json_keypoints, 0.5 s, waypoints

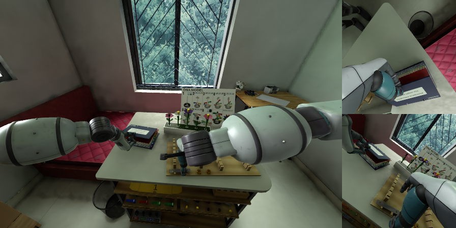R 579 -54 101, 0 0 -100, 100 1 0, 58, tips 21 6 153, 21 114 155, 9 54 92. L 775 232 81, 91 -28 -32, 38 16 91, 0, tips 22 -51 153, 25 -68 155, 9 -56 78. Base. Head 0 32. Camera 242 0 572, 85 0 -53, 0 -100 0
{"right": {"points": [578.7, -54.0, 220.5, 539.8, -54.4, 100.5, 617.8, -53.6, 100.5], "thumb": [21.2, 5.7, 153.4], "index": [21.3, 113.9, 154.8], "middle": [9.0, 54.1, 92.5]}, "left": {"points": [666.4, 265.0, 119.9, 778.7, 233.5, 90.3, 771.2, 230.3, 72.0], "thumb": [21.9, -50.9, 152.9], "index": [24.6, -67.7, 154.6], "middle": [8.9, -56.2, 78.4]}, "base": [0.0, 0.0, 0.000], "head": [-0.001, 0.559]}

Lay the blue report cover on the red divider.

{"right": {"points": [579.0, -54.1, 220.4, 553.8, -54.4, 100.4, 604.1, -53.8, 100.4], "thumb": [24.6, 24.2, 133.3], "index": [24.1, 94.0, 138.0], "middle": [9.0, 54.2, 92.0]}, "left": {"points": [667.3, 264.7, 119.9, 779.7, 233.1, 90.3, 772.2, 229.9, 72.0], "thumb": [28.8, -72.1, 144.9], "index": [28.6, -47.2, 146.1], "middle": [8.9, -56.3, 78.3]}, "base": [0.1, 0.0, 0.000], "head": [-0.002, 0.562]}
